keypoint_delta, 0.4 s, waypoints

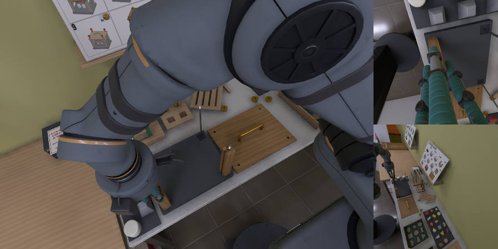R -130 503 136, 2 100 2, -86 0 52, 30. Base. Camera 670, -7 82 56, 100 9 0

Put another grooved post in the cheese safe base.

R501500499510500494489500507 B500500500
